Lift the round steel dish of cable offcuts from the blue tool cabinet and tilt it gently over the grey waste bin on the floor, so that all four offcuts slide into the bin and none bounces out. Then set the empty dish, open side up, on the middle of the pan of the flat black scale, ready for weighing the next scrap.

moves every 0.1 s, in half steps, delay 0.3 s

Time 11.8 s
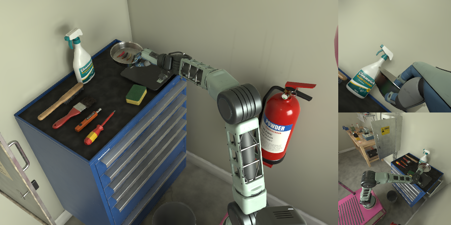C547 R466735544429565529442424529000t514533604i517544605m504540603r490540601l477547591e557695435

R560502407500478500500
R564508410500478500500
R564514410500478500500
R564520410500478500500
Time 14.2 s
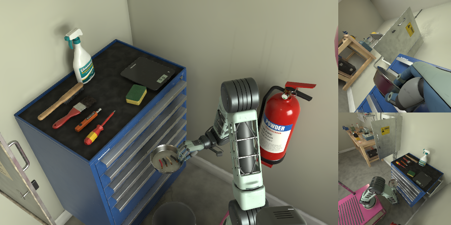C547 R510816469436569466435428475000t514532604i518543605m504541603r490540602l477547591e559706458

R491606495507490490500
R493604496509490490500
R492602493509490490500
R491598495510492488500
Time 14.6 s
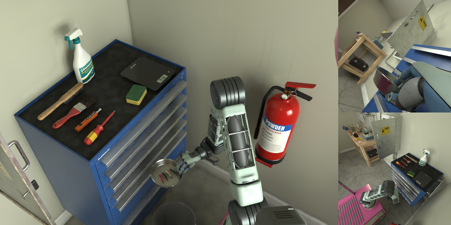C547 R509840468444574463434433467000t513532604i518543605m502540603r490540602l477547591e552721477

R493582496509494490500
R495556496508496494500
R497530497505498497500
Rt495529484r500496498l499499500
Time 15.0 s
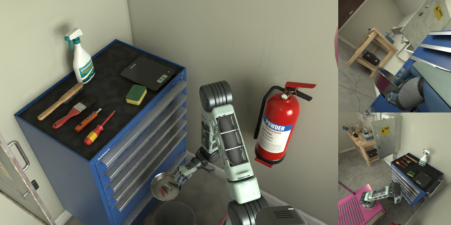C547 R507861467452580464431440459000t513532604i518543605m502540603r490540602l477547591e544738489

R501498498
hold
hold
R513510504504500495500
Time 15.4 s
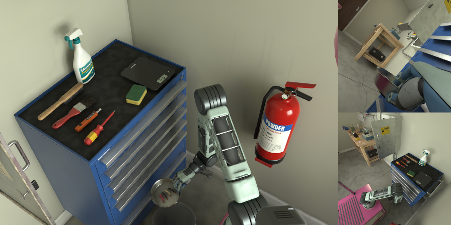C547 R507873467457584466430445455000t513532604i518543605m502540603r490540602l477547592e540744492

R528528512509500490500
R539544518517500484500
R546554522521500477500
R542554519524500474500
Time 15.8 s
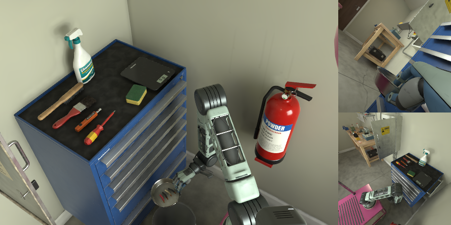C547 R508874467459585467429447454000t513532604i518543605m502540603r490540602l476547592e540744492

R537548517525500472500
R528542512525500472500
R522538509525500472500
R515532504524498474500
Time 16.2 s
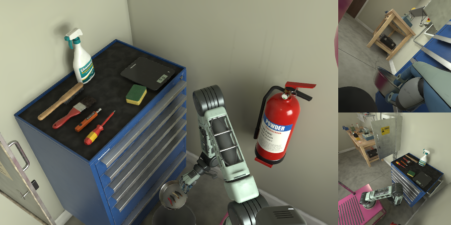C547 R517886472473594480422467448000t513532604i518543605m502540603r490540602l476547592e538747493

R510528503527498472500t495529484m502493496r501495497l500498500
R504524499527498472500
R499520496526498474500
R493516494524498474500l501497499
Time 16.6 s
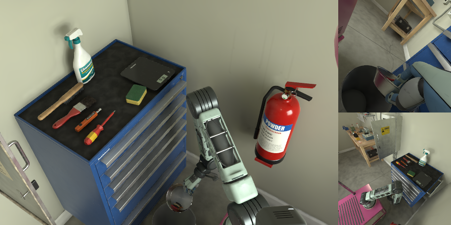C547 R522894475492600495417491444000t513532604i518543605m502540603r490540602l476547592e531747490

R490512491525498472500e414500446
R488508490527498472500
R486506485527498472500
R482502484527498472500
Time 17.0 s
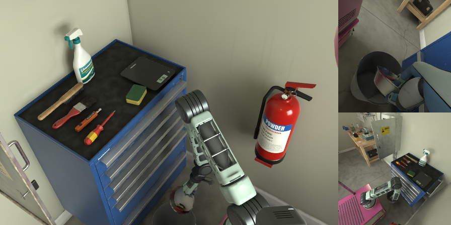C547 R523901475515598516420522444000t513532604i518543605m502540603r489540602l476547592e520746484

R480498484526498474500
R480496484526500474500
R480494482527500472500
R478492481527500472500
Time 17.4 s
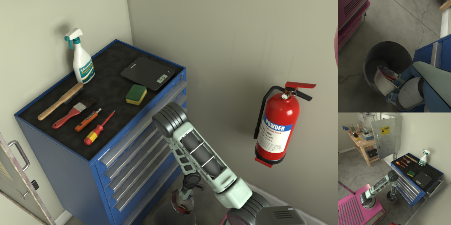C547 R521902474533589532427545449000t513532604i518543605m502540603r489540602l476546592e496748465

R478490481526502474500
R479486479527502472500
R479482479527502472500
R479480479525502472500
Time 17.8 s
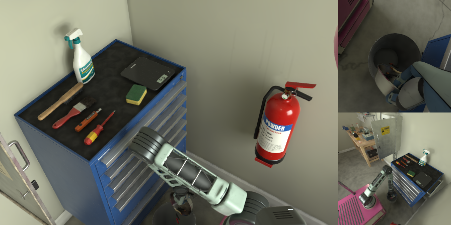C547 R517901471551571549440570461000t512532604i518542605m502540603r489541602l476546592e476752437

R480478477525504472500
R480476475527504472500
R483474474524506474500
R483470474525506472500
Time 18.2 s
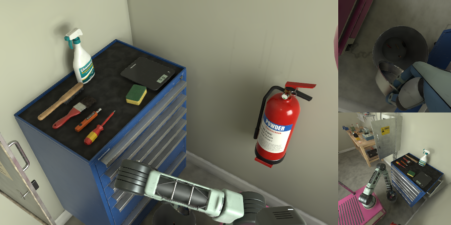C547 R513898467563551559454585475000t512532604i518542605m502540603r489541602l476546592e465759407

R486470477522506473500i498481489l499499500
R487474482519506476500
R491480487513506483500
R498488493
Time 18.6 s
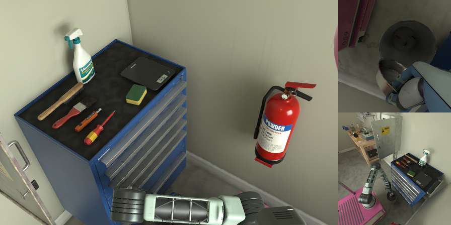C547 R509891461574522563475597495000t511531604i518541605m502540603r489541602l477545592e463765384

hold
R502498501502500499500t499531484i499482490l501498500
hold
hold
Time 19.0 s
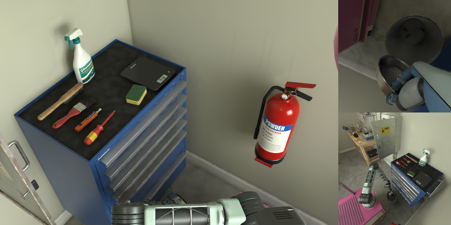C547 R506887458579507561488599505000t510531604i517541604m502540603r489541602l475545592e463769376

R500496500
hold
R501486498499502502500
R501468498497506503500t500531483l500498499
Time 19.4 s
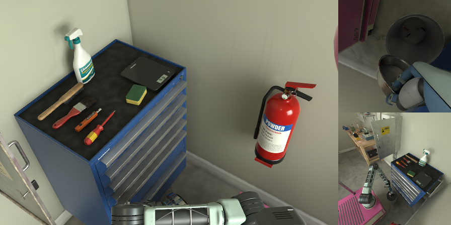C547 R507887458579505562489599506000t510531604i517541604m502540603r489541602l476544592e463769375

R497440495493512510500
R493414494488518519500
R493400494486520525500
R495398494486520527500
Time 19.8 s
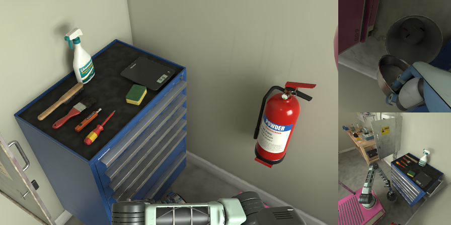C547 R507884458580507560487599505000t511530604i517541604m502540603r489541602l476544592e464765377

R497398495485520529500
R497402497485520529500
R497400497487520532500
R499400498489518532500
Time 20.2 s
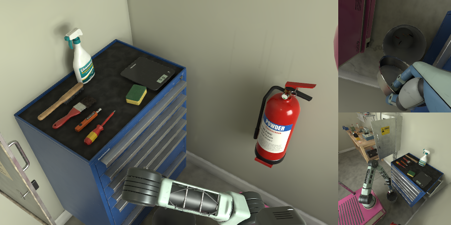C547 R505865456584527547471596498000t511531604i517541604m502540603r489540601l476543592e479734390

R500400500489518532500
R500402500490518533500
R500398500492518533500t501531483i499483490r501496498l499499500
R502398501492518533500
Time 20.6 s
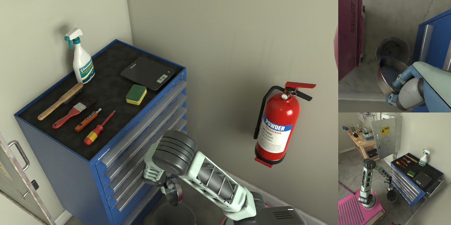C547 R505844455581551531448585494000t511531604i517541604m502540603r490540601l476543592e508707401

R503400503492518533500
R503398503494518534500t501531484i499482490l500497499
R503400505496516534500
R505400506496516534500
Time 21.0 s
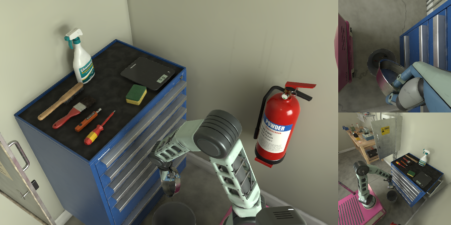C547 R505827455571568518431572497000t511531604i517541605m502540603r490540601l475544592e539693405

R508398509498518535500
R507402510500518535500
R509400513500516535500e622512488
R510402515500516535500i499480489l501497499
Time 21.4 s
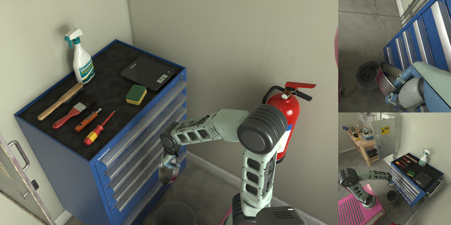C547 R505803456549587506413549505000t512531604i517542605m502540603r490539601l475543592e570688403

R511402518502516536500
R511404520504516535500
R511406526504516535500
R509406534506516535500
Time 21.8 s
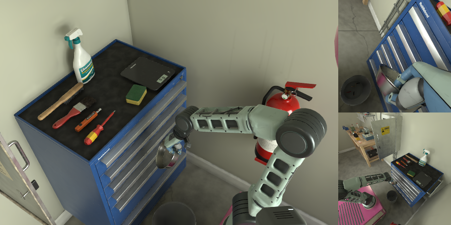C547 R506783459525597501405525517000t512532604i517543605m502540603r490539601l475543592e596690400

R507410542508516536500i499479489r500498499l501498499
R501418548508516536500
R496424557508516536500
R490432564511514534500
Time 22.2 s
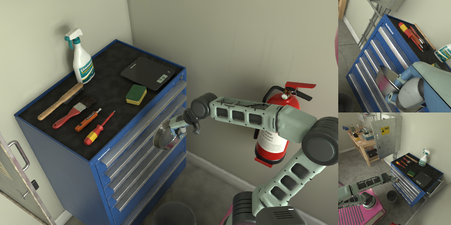C547 R508763465500600502404499529000t512532604i517543605m502540603r490539601l475542592e613695396

R486442571513514535500
R481454578513516535500
R476468581513516533500
R471476585515516534500
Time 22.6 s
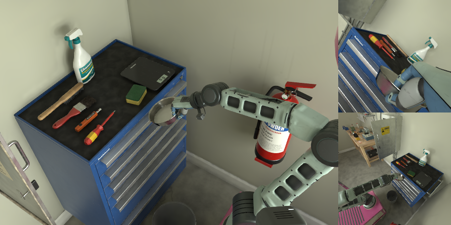C547 R507748475478597509410476538000t512532604i517543605m502540603r489539601l476542592e620698398

R468486587516516532500
R465494590516516530500
R459498596514518525500
R457502596510518515500
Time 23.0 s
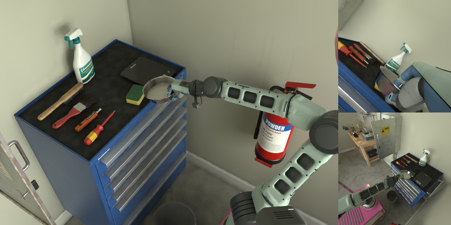C547 R500739496454586523426449544000t512532604i517543605m502540603r489539601l476542592e622700411

R456506593508516509500
R456510595505516504500t499530484i499478488r501499500l502498500
R455516597504518501500
R455520591502518501500
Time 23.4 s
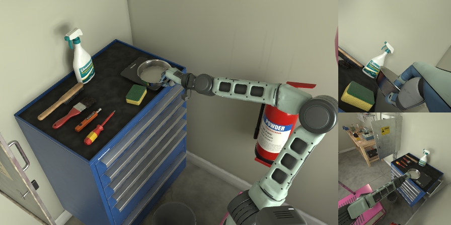C547 R493739515444575535441435547000t512532604i517543605m502539603r489539601l476542591e618703432

R459524582502516501500
R466524567502512499500
R476518545502510501500
R484510527
